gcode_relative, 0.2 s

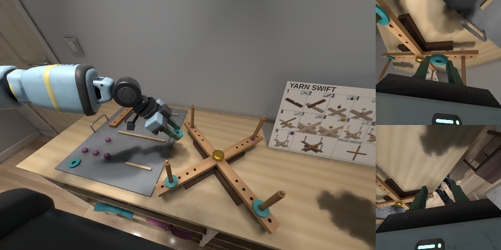R 392 -393 230, -16 18 -97, -73 -68 0, 56. L 502 137 153, 18 -56 -81, 95 31 0, 41. Base. Head 14 43. Camera 197 20 488, 71 17 -68, 24 -97 0

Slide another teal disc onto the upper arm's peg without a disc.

T2 G91 G1 X17.6 Y-44.5 Z13.2 A0.0 B0.0 C-3.2 S30.9
